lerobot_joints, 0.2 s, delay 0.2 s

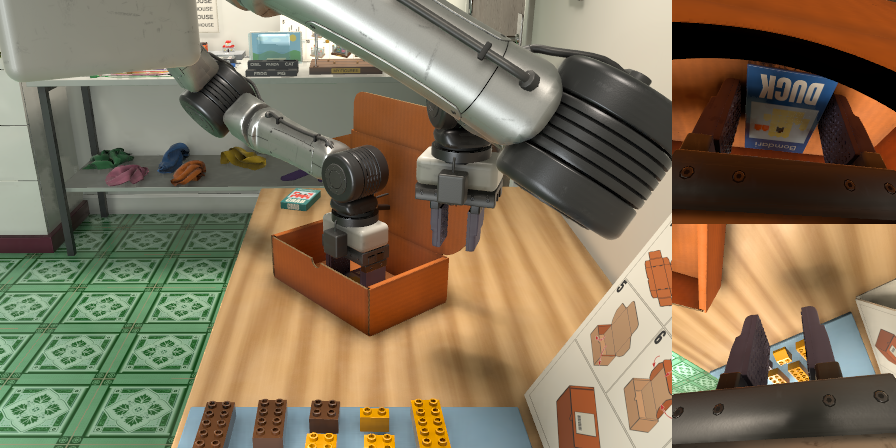R joints 49 47 -79 121 56 -87 32, 379 -184 161, 0 0 -100, 65 -76 0, 30. L joints 35 18 -82 95 37 -84 87, 345 12 16, -1 0 -100, 18 -98 0, 68. Torso joints 448. Base. Camera -119 -817 510, 43 82 -39, 88 -47 -1
{"right_j1.pos": 49.1, "right_j2.pos": 46.6, "right_j3.pos": -79.3, "right_j4.pos": 120.6, "right_j5.pos": 56.3, "right_j6.pos": -87.0, "right_j7.pos": 32.0, "right_grip.pos": 32, "left_j1.pos": 34.7, "left_j2.pos": 17.8, "left_j3.pos": -82.3, "left_j4.pos": 94.9, "left_j5.pos": 37.3, "left_j6.pos": -84.0, "left_j7.pos": 86.7, "left_grip.pos": 72, "t1.pos": 448.5, "forward.pos": 0.0, "left.pos": 0.0, "turn_left.pos": 0.0}

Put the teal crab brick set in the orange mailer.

{"right_j1.pos": 49.1, "right_j2.pos": 46.5, "right_j3.pos": -79.3, "right_j4.pos": 120.7, "right_j5.pos": 56.3, "right_j6.pos": -87.1, "right_j7.pos": 32.2, "right_grip.pos": 32, "left_j1.pos": 38.7, "left_j2.pos": 23.0, "left_j3.pos": -79.6, "left_j4.pos": 110.0, "left_j5.pos": 42.3, "left_j6.pos": -94.1, "left_j7.pos": 92.6, "left_grip.pos": 80, "t1.pos": 448.1, "forward.pos": 0.0, "left.pos": 0.0, "turn_left.pos": 0.0}
